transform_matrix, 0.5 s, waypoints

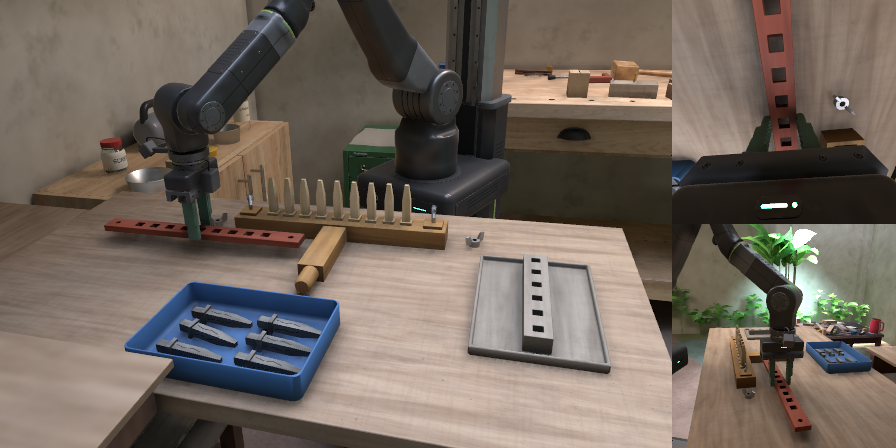R 612 -134 36, 0 0 -100, -91 -42 0, 35. Base. Camera 1161 692 469, -68 -61 -41, -65 76 -4
matrix: 0.420 -0.908 -0.001 0.612 -0.908 -0.420 -0.003 -0.134 0.002 0.003 -1.000 0.036; gripper: 0.035
base: 0.000 0.000 0.000

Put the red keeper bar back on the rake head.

matrix: 0.420 -0.908 -0.001 0.582 -0.908 -0.420 -0.003 -0.106 0.002 0.002 -1.000 0.145; gripper: 0.025
